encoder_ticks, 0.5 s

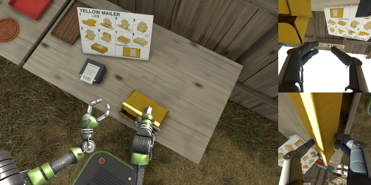R joints -23 -6 110 -10 -40 -146, 532 -10 990, 34 36 -87, -93 4 -35, 51, tips 0 -35 146, 12 34 147, -12 33 146. L joints -24 -26 97 -106 -63 24, 473 197 1005, 99 -9 5, 9 99 6, 31, tips 0 24 145, 12 -23 146, -12 -23 147. Torso joints 749. Base. Camera 347 -94 2179, 23 13 -96, 51 -86 0
1783,1975,3302,1934,1589,382,51,0,-35,146,12,34,147,-12,33,146,1772,1753,3148,841,1333,2317,31,0,24,145,12,-23,146,-12,-23,147,749,0,0,2048

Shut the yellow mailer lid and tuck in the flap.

1751,1918,3272,1771,1748,517,49,0,-34,146,12,32,147,-12,33,146,1772,1753,3148,841,1333,2317,31,0,25,145,12,-24,146,-12,-24,146,749,0,0,2048
